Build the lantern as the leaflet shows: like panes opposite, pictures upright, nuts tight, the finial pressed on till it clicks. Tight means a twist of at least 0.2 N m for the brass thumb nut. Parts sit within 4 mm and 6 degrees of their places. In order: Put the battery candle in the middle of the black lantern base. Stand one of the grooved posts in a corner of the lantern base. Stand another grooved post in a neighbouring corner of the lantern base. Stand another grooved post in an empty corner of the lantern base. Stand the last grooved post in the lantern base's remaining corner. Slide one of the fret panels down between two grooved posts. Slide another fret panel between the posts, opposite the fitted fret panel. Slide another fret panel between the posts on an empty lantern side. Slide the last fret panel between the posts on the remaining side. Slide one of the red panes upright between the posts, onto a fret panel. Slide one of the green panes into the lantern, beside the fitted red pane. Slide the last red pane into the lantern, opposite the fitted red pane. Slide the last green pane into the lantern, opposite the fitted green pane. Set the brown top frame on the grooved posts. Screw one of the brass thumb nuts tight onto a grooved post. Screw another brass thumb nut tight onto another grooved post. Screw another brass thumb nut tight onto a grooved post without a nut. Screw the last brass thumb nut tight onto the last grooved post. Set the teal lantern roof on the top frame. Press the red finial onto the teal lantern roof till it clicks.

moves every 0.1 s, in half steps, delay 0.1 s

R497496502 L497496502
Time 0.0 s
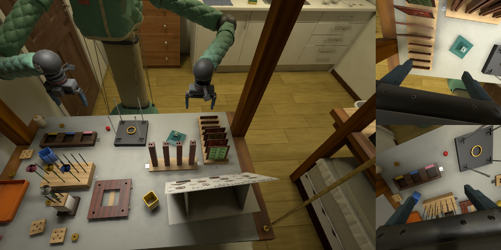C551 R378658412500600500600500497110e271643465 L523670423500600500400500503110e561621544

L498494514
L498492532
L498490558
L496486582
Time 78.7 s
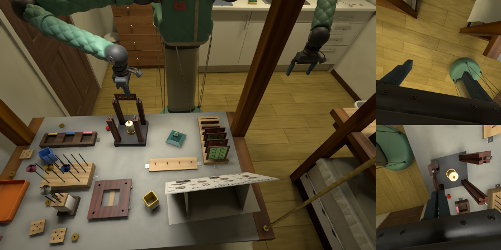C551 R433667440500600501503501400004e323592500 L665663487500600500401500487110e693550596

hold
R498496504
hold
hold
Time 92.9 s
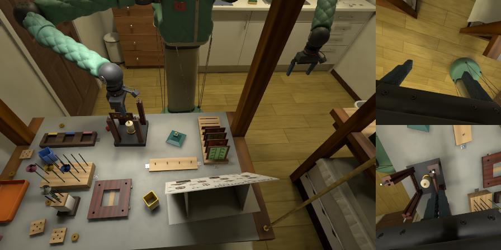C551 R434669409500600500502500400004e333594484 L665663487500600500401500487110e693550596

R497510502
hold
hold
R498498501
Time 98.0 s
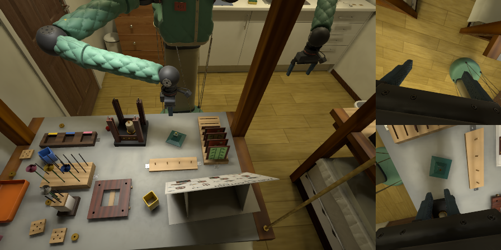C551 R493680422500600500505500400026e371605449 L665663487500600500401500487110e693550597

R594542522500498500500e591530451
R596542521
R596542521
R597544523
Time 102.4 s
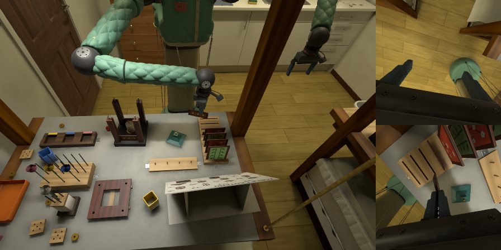C551 R522684430501600500466500406004e396614438 L665662487500600500401500487110e693549597

R397452492501546502500
R399450491500546500500
R396450491500546500500
R396450491501544502500
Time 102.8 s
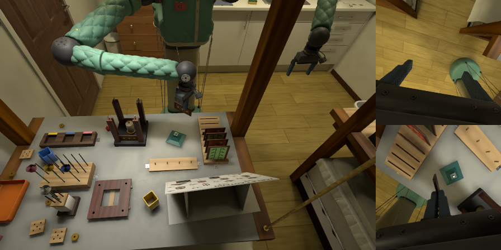C551 R501674428501600500437500422004e375610447 L665663487500600500401500487110e693549597

R394450492501546502500e420470548
R399452491500546500500e425468550
R396450491500546500500e424468555
R397452492500544500500
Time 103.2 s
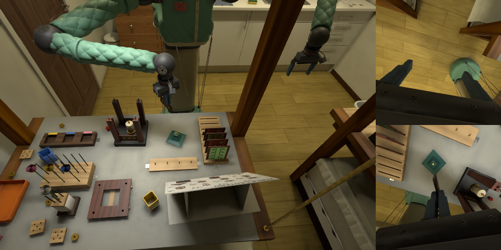C551 R479664425501600500415501448004e357603459 L665663487500600500401500487110e693550597

R396454491500546500500
R393464491501548502500
R392476489501548502500
R401504491500544500500
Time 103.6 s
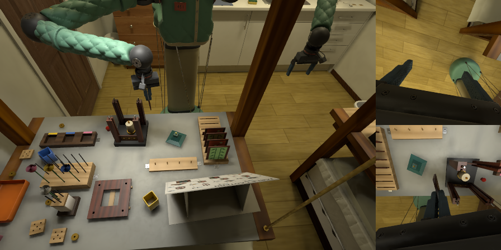C551 R457656422500600500402500480004e341598474 L665663487500600500401500487110e693550597

R418534493500536500500e459498551
R449550497500522500500e484510525
R478548497e501518504
R496530501498502501500e508514494
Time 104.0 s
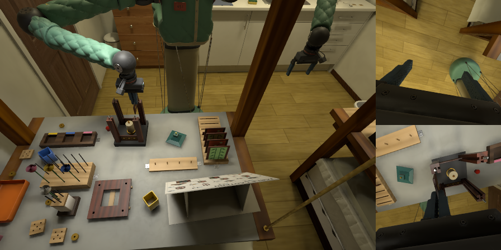C551 R445665421501600500400501498004e335600482 L665662487500600500401500487110e693550597

R500510503
hold
hold
R495502504
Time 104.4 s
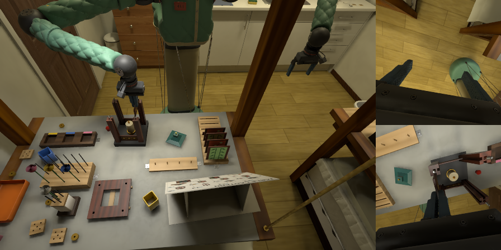C551 R445667421500600500400500498004e335600482 L665663487500600500401500487110e693550596

R497506502500498500500
R498510501
R498510501
R498510501
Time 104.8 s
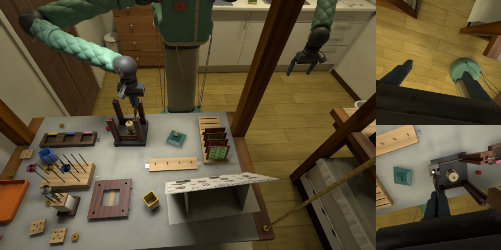C551 R445669421500600500400500497004e335601482 L665663487500600500401500487110e693550596

R497510502
hold
hold
hold
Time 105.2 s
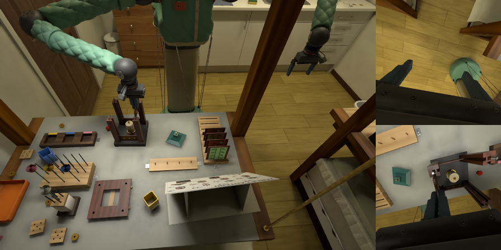C551 R445670421500600500400500497004e335602482 L665663487500600500401500487110e693550596

hold
R498518501
R498540501
R498566501
R498580501e511526488
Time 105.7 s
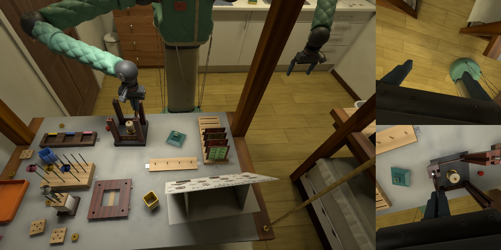C551 R445676421500600500400500497004e336605482 L665663487500600500401500487110e693550596

R497590502
R497588502
R498586501
R500584503
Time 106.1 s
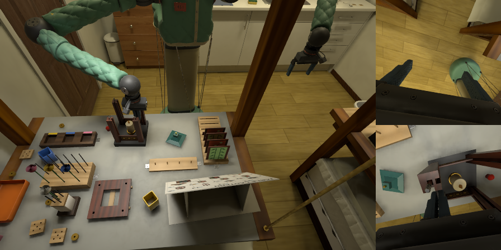C551 R445695421500600500400500497004e338611481 L665663487500600500401500487110e693550597

R498576504
R497562502
R498548501e514518489
R498534501
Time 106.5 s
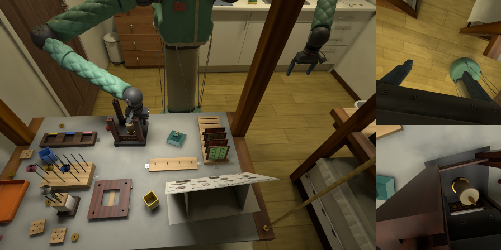C551 R445711421500600500400500497004e340617480 L665663487500600500401500487110e693550597

R498516501
hold
hold
hold
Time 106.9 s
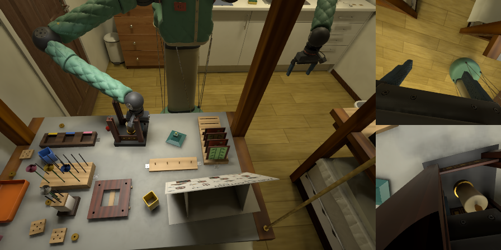C551 R445714421500600500400500497004e341618480 L665663487500600500401500487110e693550597

R497498502500500500516
hold
hold
R498498501
hold
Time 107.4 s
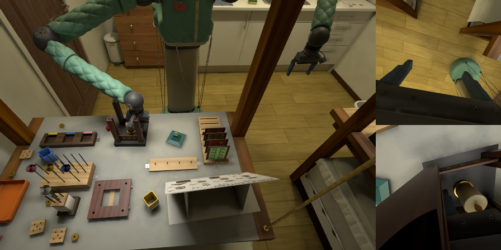C551 R445714421500600500400500497020e341618480 L665663487500600500401500487110e693550597

hold
R498474501
R498448501500500500503
R498418501
